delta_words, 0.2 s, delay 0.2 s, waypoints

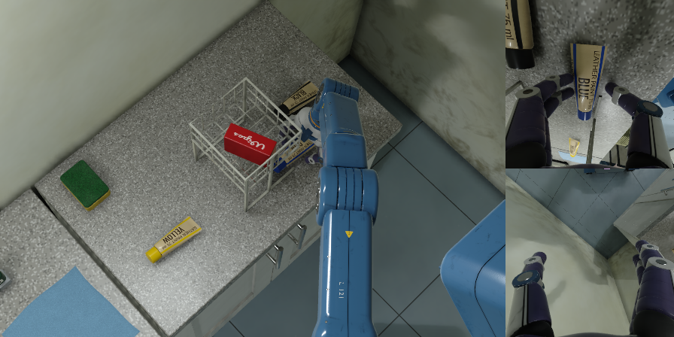R 620 1298 632, 0 100 0, -100 0 3, 126, tips 0 -75 146, 12 74 147, -12 74 147. L 132 1588 657, -23 97 -4, 71 14 -69, 46, tips 0 32 145, 12 -31 146, -12 -31 146. Camera 1612, 2 93 36, 100 -2 0

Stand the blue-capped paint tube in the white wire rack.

R near 1 L down 6 away 4 tipaway 1 close 6t500495500i500500500m500500500
